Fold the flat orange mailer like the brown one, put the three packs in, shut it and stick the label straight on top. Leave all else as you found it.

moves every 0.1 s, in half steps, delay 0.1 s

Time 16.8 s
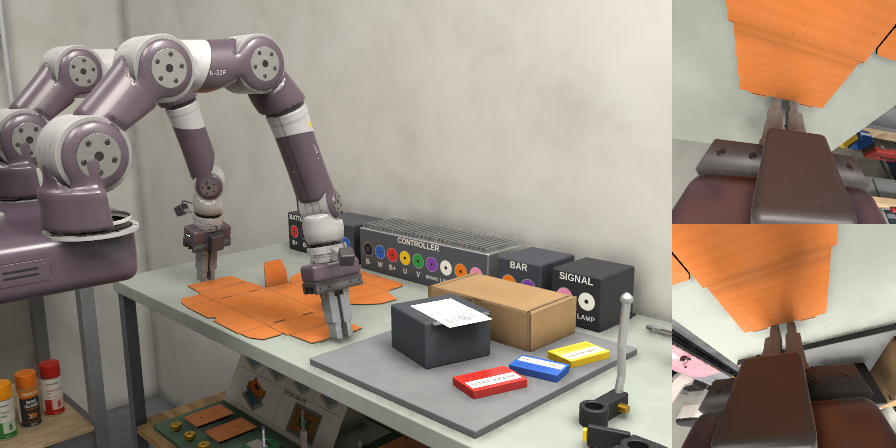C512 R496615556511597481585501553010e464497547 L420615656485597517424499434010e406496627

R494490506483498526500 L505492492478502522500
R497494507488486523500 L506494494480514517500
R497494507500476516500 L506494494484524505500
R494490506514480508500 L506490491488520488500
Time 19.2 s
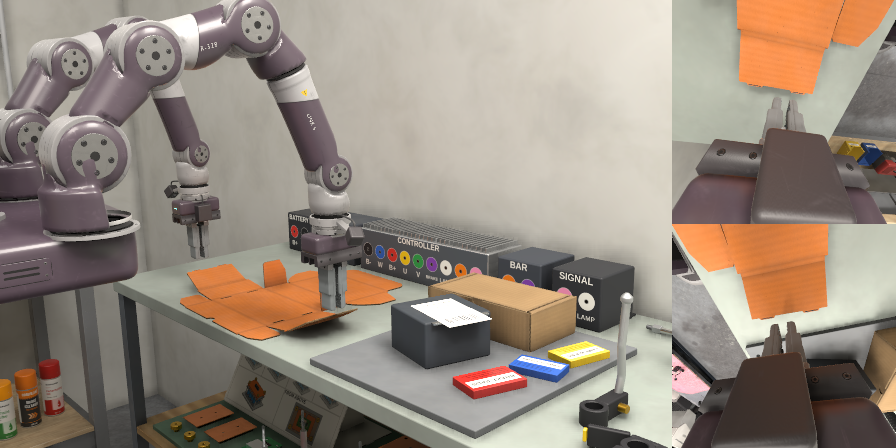C512 R491602554499600500580500560011e463483536 L417602653500600500419500441010e395482629

R428504450 L434504442
R431514486 L471512436
R437524524e488504514 L508522432e538508486
R448528553 L538528435
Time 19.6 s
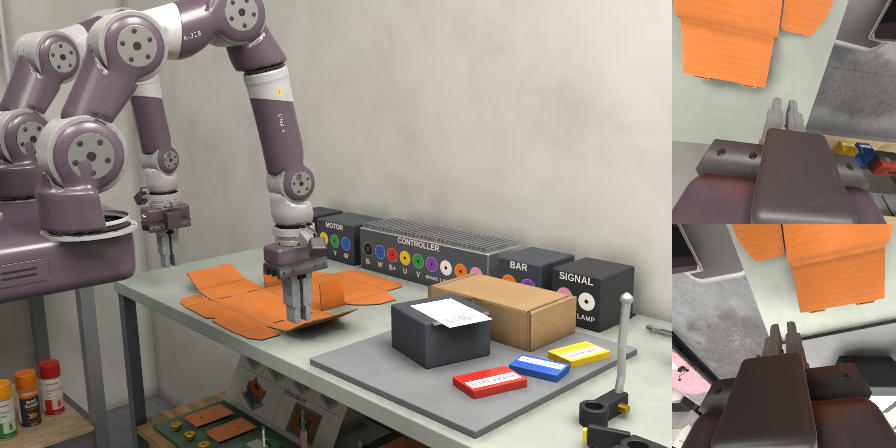C512 R475604546500600500580500560011e457481536 L404604639500600501419501441010e395480626

R457528564 L549528442
R472518543 L534518463
L511506484
R496498500
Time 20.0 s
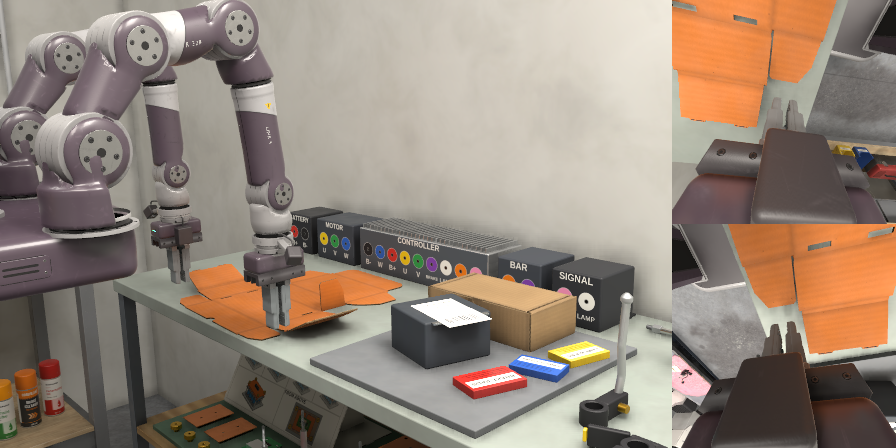C512 R468609556500600499580500560011e454484544 L412609630499600500419500441010e402483621

hold
hold
hold
R500500500
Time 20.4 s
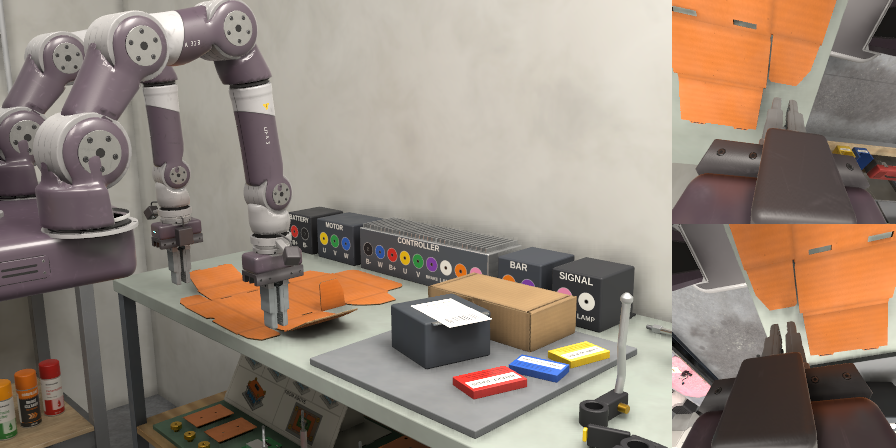C512 R468609556500600500580500560011e454484544 L412609630500600500419500441010e402483621

R500500500
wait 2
L499498498
hold
Le508500509
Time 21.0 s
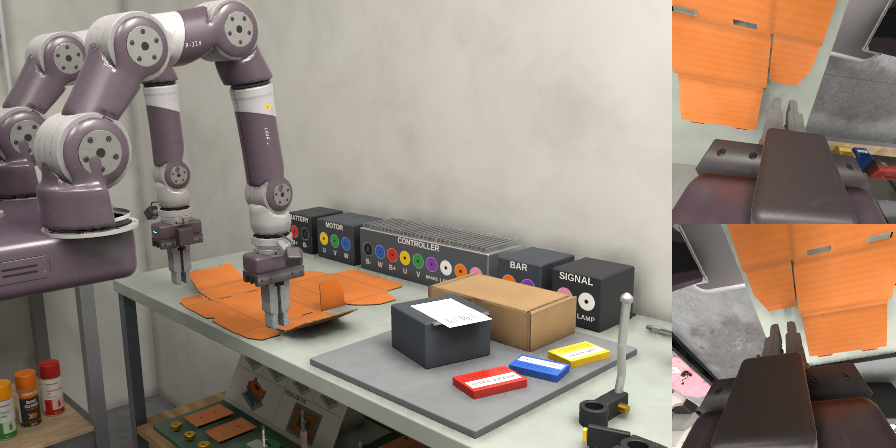C512 R468609556500600500580500560011e454484544 L412609630500600500419500441010e402483621

hold
R499504498495504496500 L502504496504496502500
R497512499489508490500 L502510496510494508500
R497514499486510488500 L499514498516492511500
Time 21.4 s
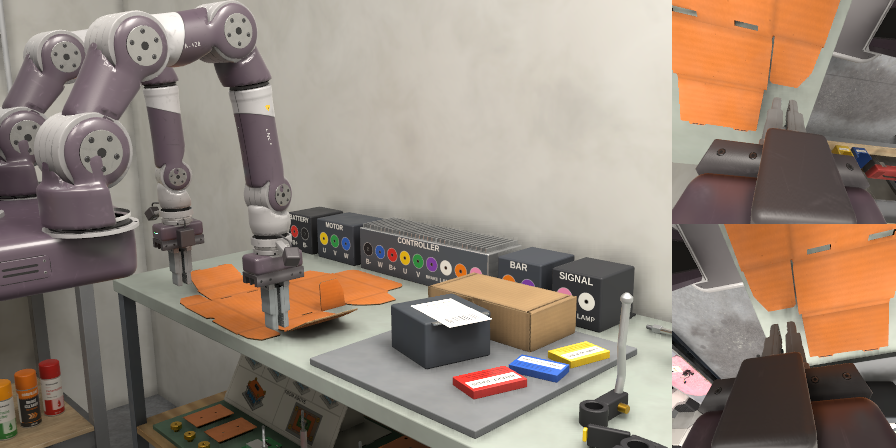C512 R468610557502600497581500558011e454485545 L412610629498600502420500439010e402484620

R498516497483510484500 L500516500520490514500
R499520498482512483500 L503520498521490515500
R498520501488508488500 L505520497515494510500e516530476
R496518505 L504518495e516520492
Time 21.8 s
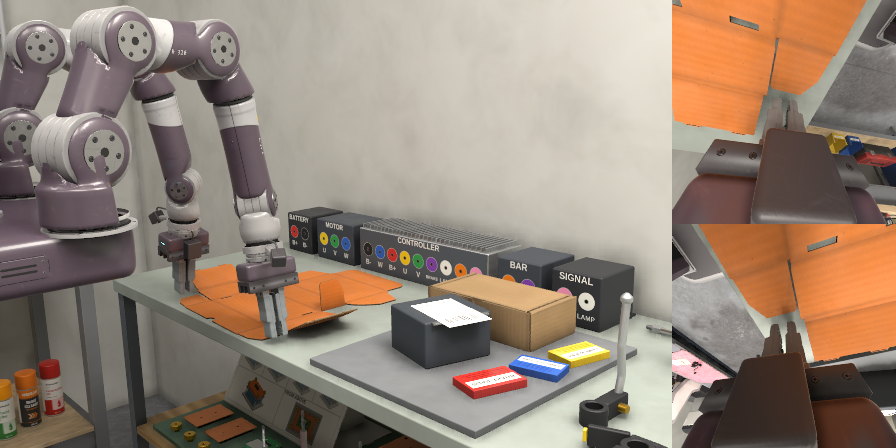C512 R467615556512598484585498552011e446493548 L413615629488598517424501435010e401492609

R492512510e499510505 L505510490e509510495
R487504513e498502515 L507504484
Re498504513 L506504487
R494504509 L504504491
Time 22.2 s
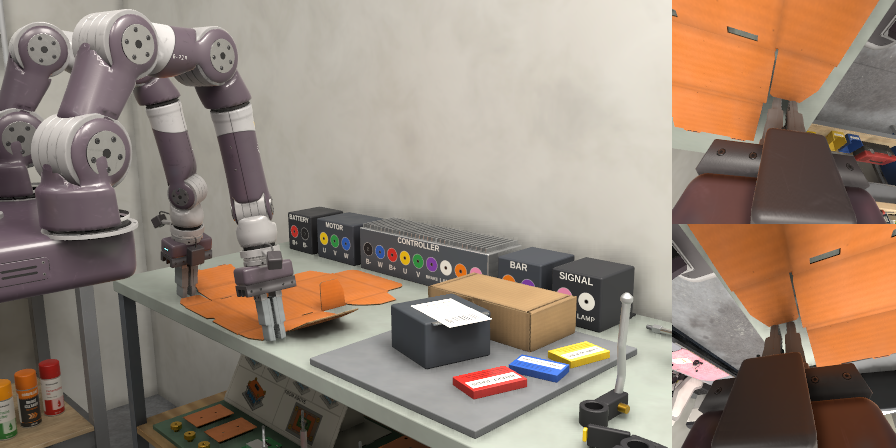C512 R467616557513598482585498552010e445494550 L414616628487597518424502435009e403494607

hold
hold
R494500509 L504500491
R495496508504502502500 L503496493496498498500
R495492508500502507500 L503490493492498502500
